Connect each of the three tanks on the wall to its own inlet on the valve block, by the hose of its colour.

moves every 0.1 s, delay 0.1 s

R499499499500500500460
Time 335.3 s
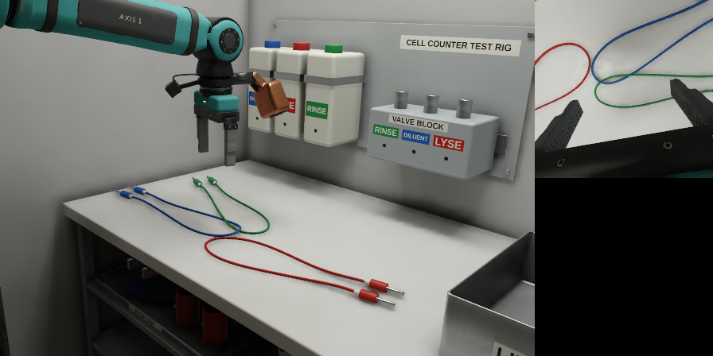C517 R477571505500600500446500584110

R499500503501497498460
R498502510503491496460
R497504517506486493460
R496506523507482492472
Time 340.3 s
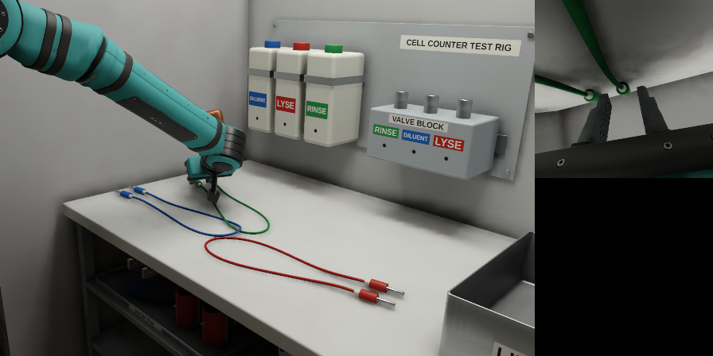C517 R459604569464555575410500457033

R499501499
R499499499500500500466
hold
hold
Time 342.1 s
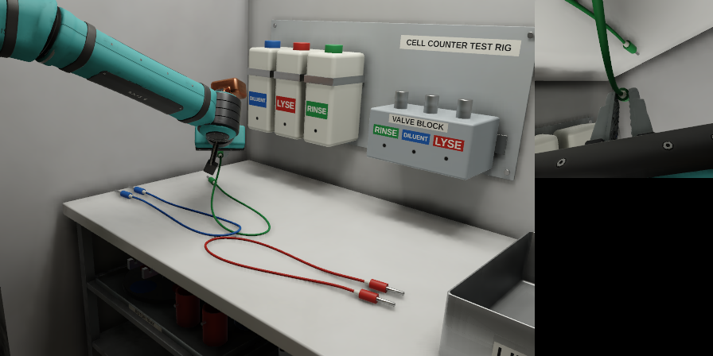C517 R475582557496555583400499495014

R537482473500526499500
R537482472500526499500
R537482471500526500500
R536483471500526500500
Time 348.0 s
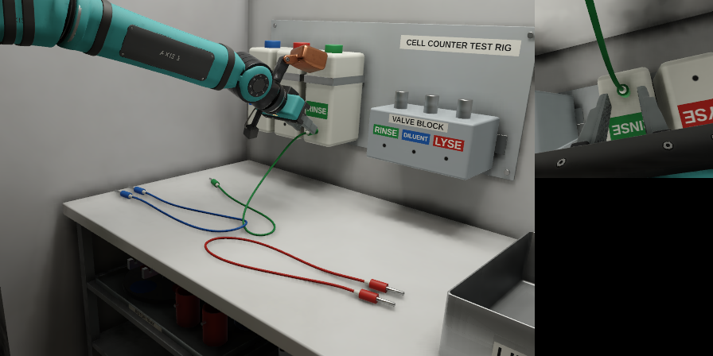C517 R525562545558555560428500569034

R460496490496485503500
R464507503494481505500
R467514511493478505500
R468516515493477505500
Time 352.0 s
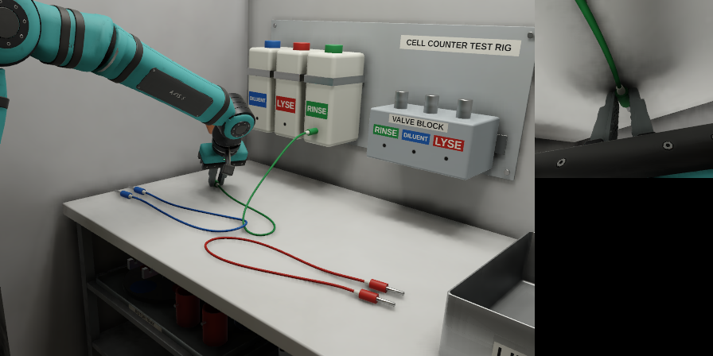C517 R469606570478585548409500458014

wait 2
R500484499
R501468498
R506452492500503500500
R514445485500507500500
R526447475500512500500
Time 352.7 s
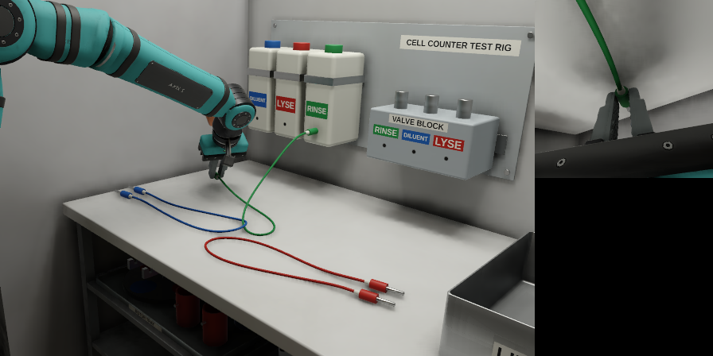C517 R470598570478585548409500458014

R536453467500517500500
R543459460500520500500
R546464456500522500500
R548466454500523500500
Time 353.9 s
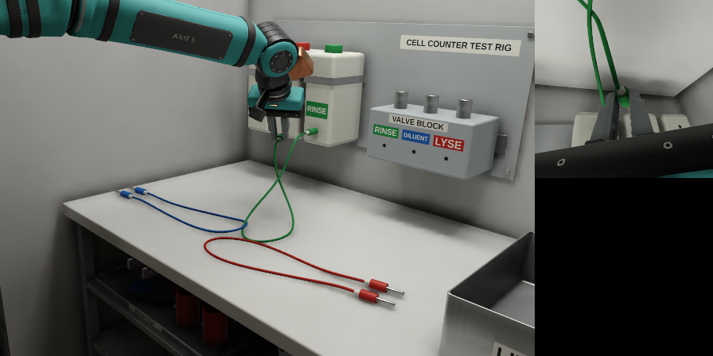C517 R514564529515585551404499528014

R554485449500525499500
R554488449500525499500
R554491451500525499500
R554499462499523499500
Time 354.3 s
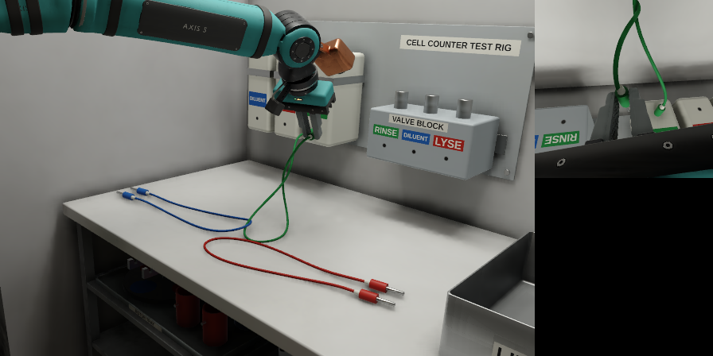C517 R529560515526585547413499550014

R552506475499519499500
R544512493499513499500
R534515505
R523513511
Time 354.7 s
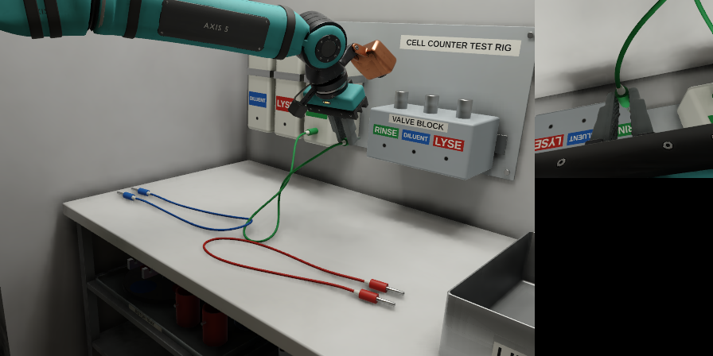C517 R547562505536585539427500569014

R514510511
R508505507
R503502504
hold
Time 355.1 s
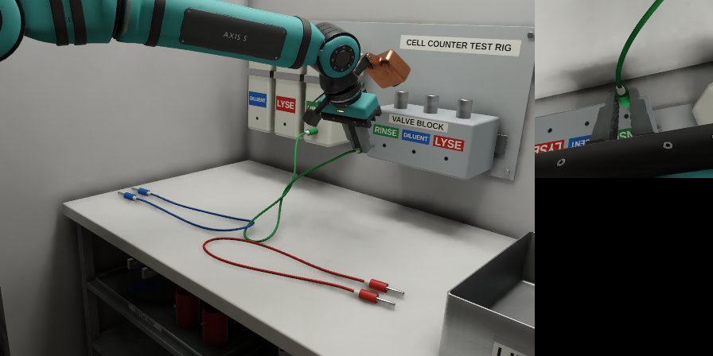C517 R552565508537585538428500570014

hold
hold
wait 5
R503499500
R507499501500501500500
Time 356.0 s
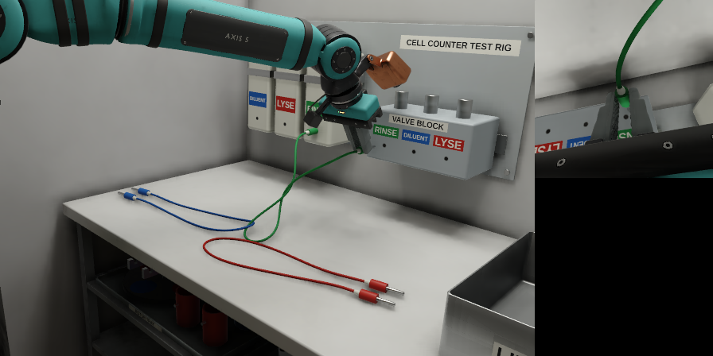C517 R552565508537585538428500570014

R511499503
R512498505
R511498506
R510498508
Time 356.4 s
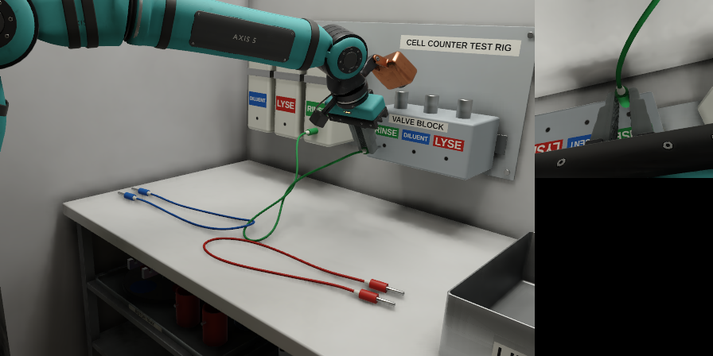C517 R556565509537585538429500570014

R509499509
R509499510
R509498510501500499500
R509499511500500498500
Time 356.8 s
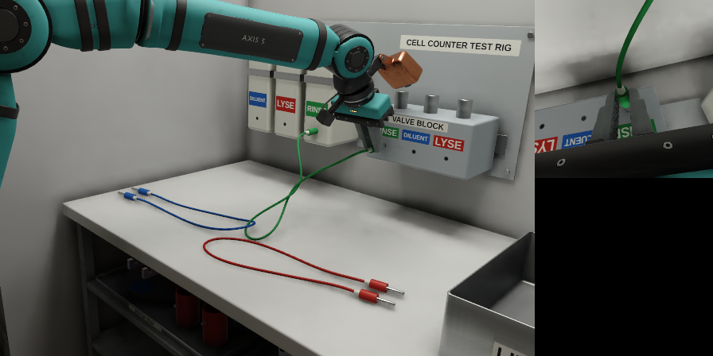C517 R559565512538585538429500570014

R508499510497500494500
R508499510493500490500
R507499508490500486500
R507499509490499486500
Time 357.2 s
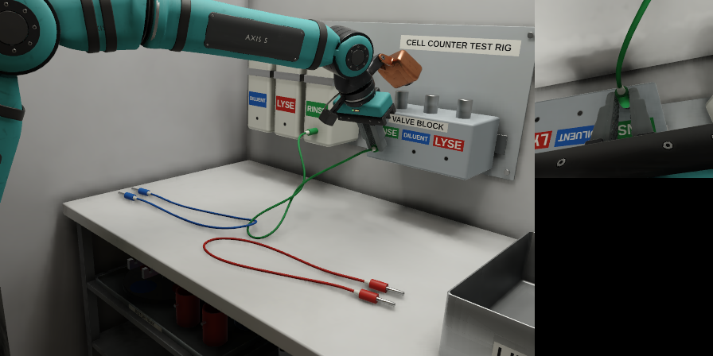C517 R561565514542585533429508570014

R508499510497499492500
R509499512505499501500
R510499513512499507500
R511499513515500510500
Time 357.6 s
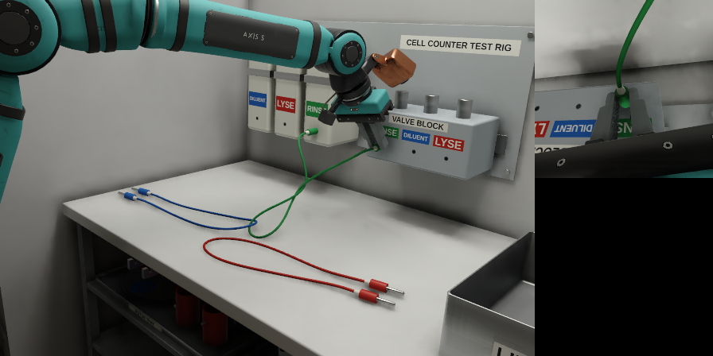C517 R562565515546584529430514570014

R510499511512500507500
hold
hold
hold
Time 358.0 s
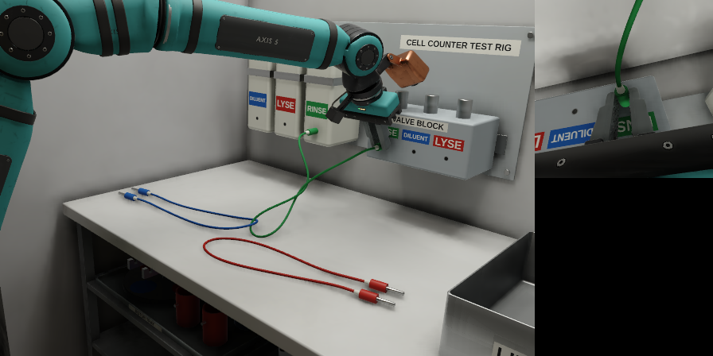C517 R563565517537585537429500570014

hold
R501499504502500498500
R497499499
R496499498501500499500
hold
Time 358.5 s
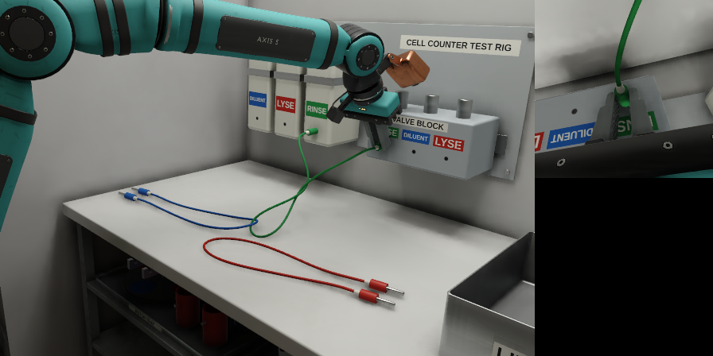C517 R563565517537585537429500570014

hold
R497499499
hold
hold
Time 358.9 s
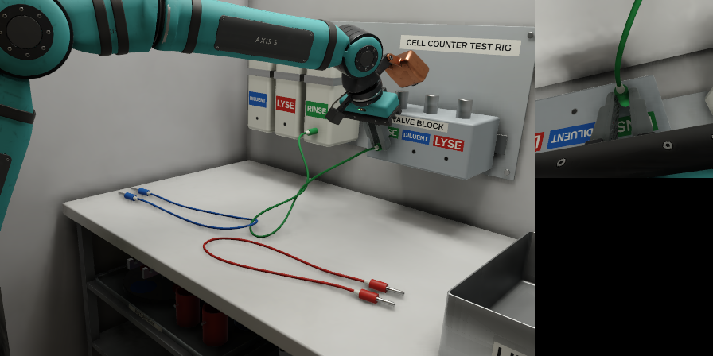C517 R563565517538585538429500570014

R497499499500500500520
hold
hold
hold
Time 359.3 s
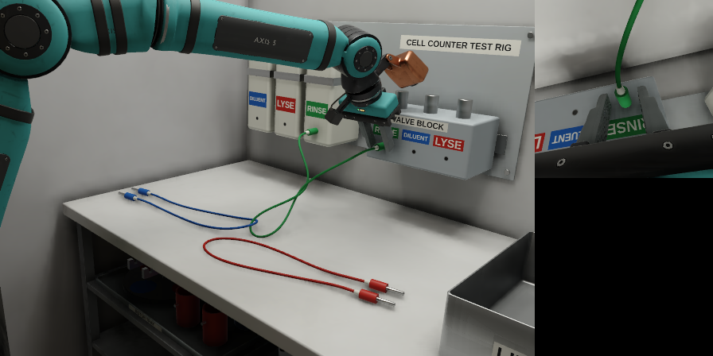C517 R563565516538585538429500570034

R494495495
R486488486
R476482474500502500500
R469479462500505500500
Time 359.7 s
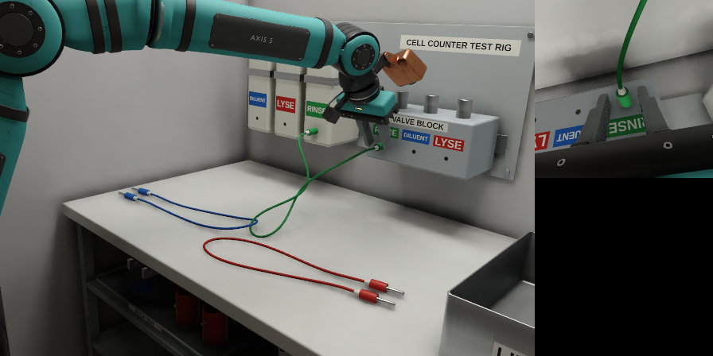C517 R559563513538585538429500571034

R470484456500510500500
R476495454500517500500
R484506455500521500500
R489513458500524500500
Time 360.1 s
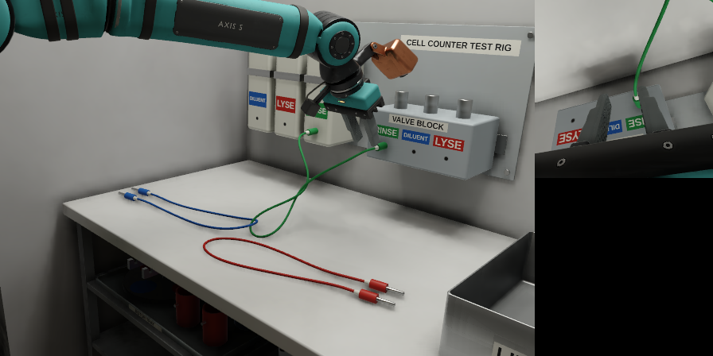C517 R552560500542584533438500579034

R492515459500525500500
R493516460499526500500
R494517460499526500500
R494517460499526500500
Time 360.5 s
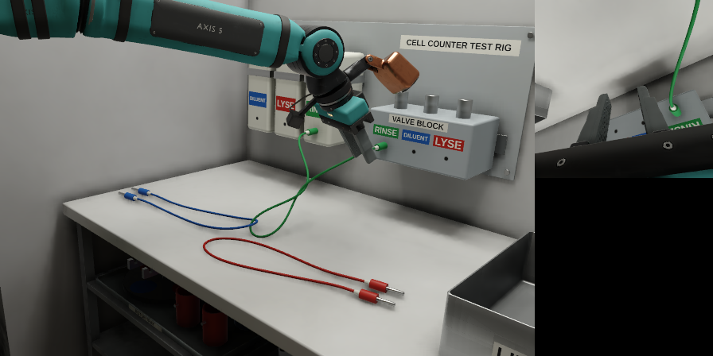C517 R549566486550585519465499594034

R493517460499526500500
R492517460499526500500
R492517460500526500500
R492516460500526500500
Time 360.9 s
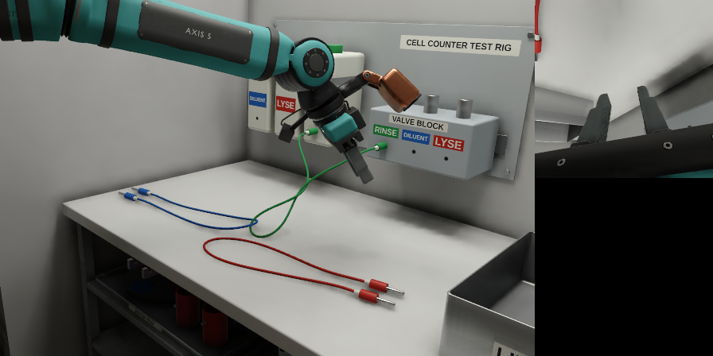C517 R547571475553585506490500600034

R492516460499526500500
R492517460499526500500
R492517460499526500500
R491518460499526500500
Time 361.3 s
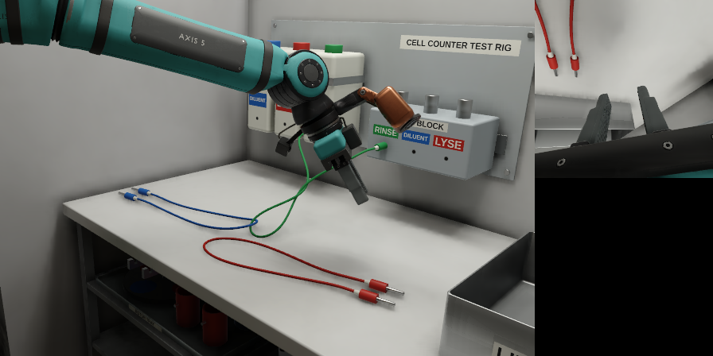C517 R545577462552585490519499598034

R492519461499525500500
R493521462500524500500
R496524467500520500500
R500526473500515500500
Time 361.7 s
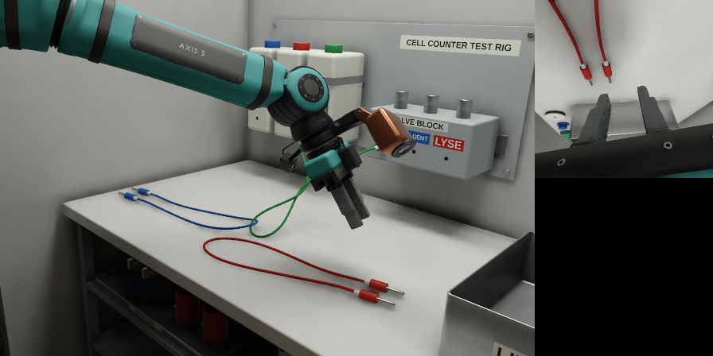C517 R543584448547585476547499588034

R503526481499509500500
R504522488
R503515494499502500500
hold
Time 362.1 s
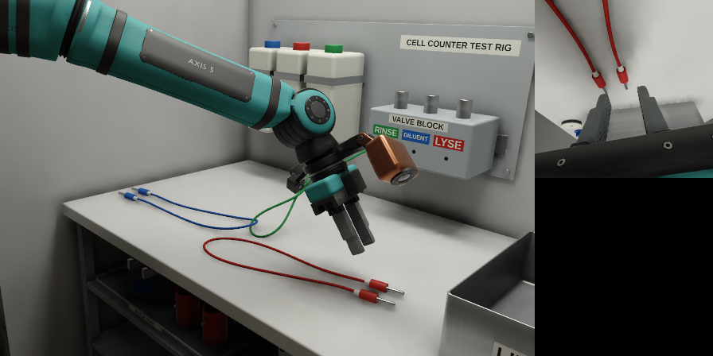C517 R544592443545585471554500584034

R500503499
hold
hold
hold
R506508495
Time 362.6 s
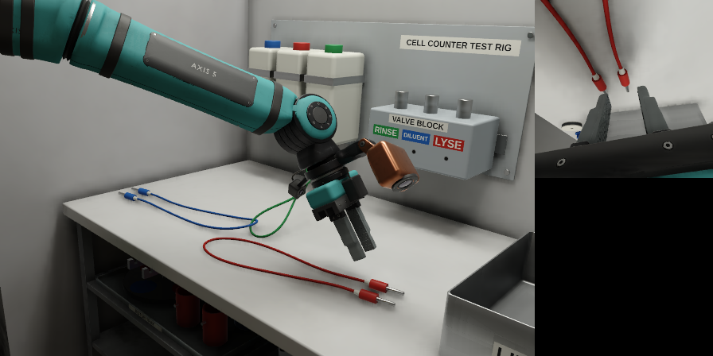C517 R544593443545585471554500584034

R512518491500501499500
R516526489
R514528490
R510524493
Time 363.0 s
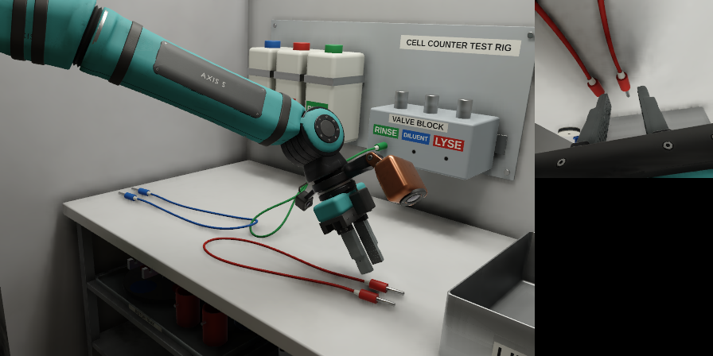C517 R548599441545584471555500584034

R505519495
R502511498
hold
hold
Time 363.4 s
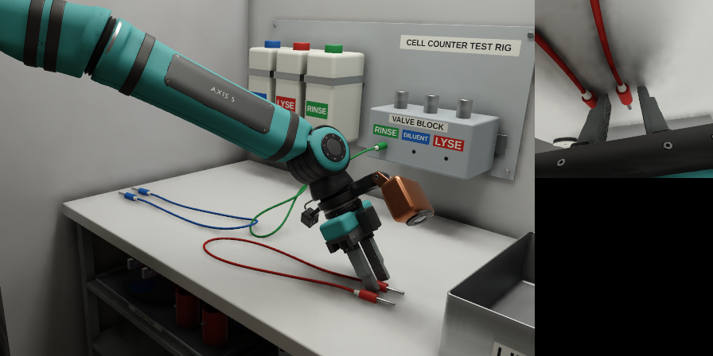C517 R550605439545584471555500583034

R499500500499500500466
hold
R499499500
hold
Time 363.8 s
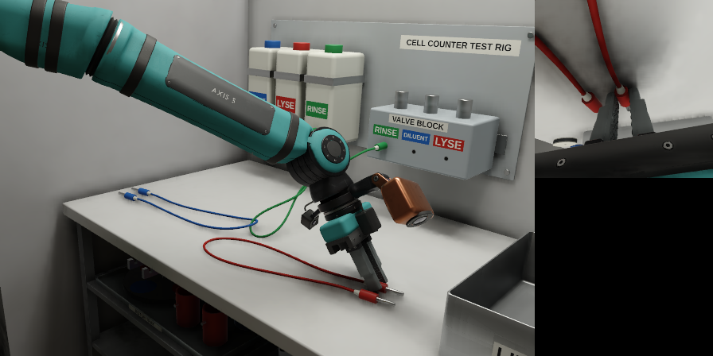C517 R550606439545584470555500583014

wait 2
R499484500
R500468501500499499500
R502453506501494499500
R506447511500488499500
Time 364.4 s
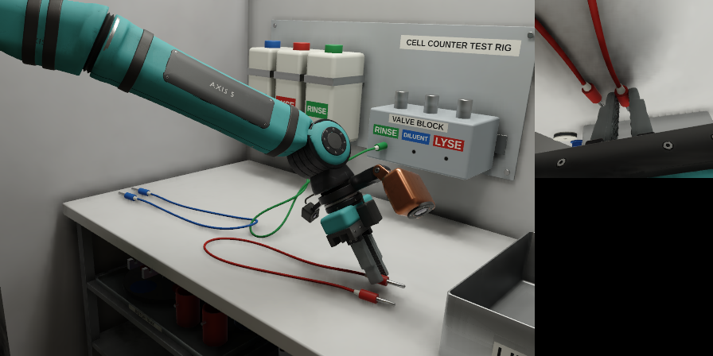C517 R550600439545584470555500584014

R509454517500482500500
R511464520500478500500
R512474523500475500500
R512478523501474499500
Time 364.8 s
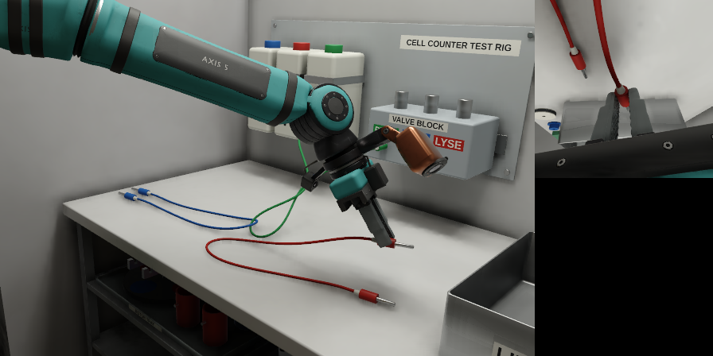C517 R553587444550584479537501593014

R512480524501474499500
R512481523501475499500
R511482524500475499500
R511482524500475500500
